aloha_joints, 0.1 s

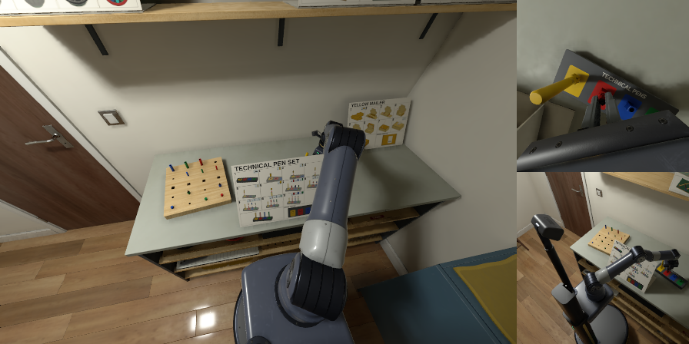R joints 29 72 39 6 67 -70, 637 -297 900, 8 6 -100, 62 -78 0, 12. Torso joints 576. Base. Head -9 49. Camera 18 140 1598, 64 -11 -76, -16 -99 0
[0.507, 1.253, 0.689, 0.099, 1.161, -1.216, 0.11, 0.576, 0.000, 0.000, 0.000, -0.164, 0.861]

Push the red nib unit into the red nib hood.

[0.507, 1.267, 0.690, 0.100, 1.146, -1.218, 0.00, 0.576, 0.000, 0.000, 0.000, -0.163, 0.861]
